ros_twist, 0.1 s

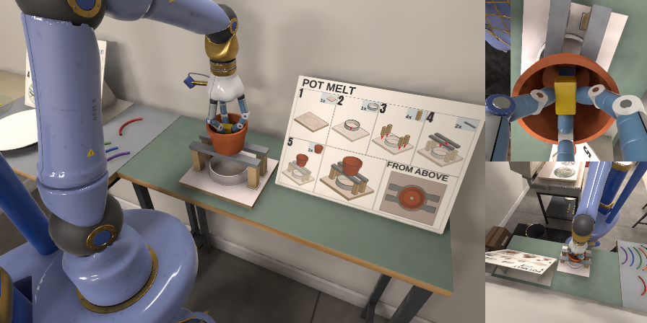R 409 198 172, 0 -1 -100, 96 28 0, 22, tips 0 -20 146, 17 9 146, -16 9 145. Base. Camera 131 -397 606, 36 67 -65, 87 -49 -3

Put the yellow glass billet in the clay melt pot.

twist: {linear: {x: 0.000, y: 0.000, z: 0.000}, angular: {x: 0.00, y: 0.00, z: 0.00}}
gripper: {position: 0.024}
thumb: {thumb_x: 0.000, thumb_y: 0.000, thumb_z: 0.000}
index: {index_x: 0.001, index_y: 0.011, index_z: 0.000}
middle: {middle_x: -0.003, middle_y: 0.010, middle_z: 0.000}
cmd_vel: {linear: {x: 0.000, y: 0.000}, angular: {z: 0.00}}
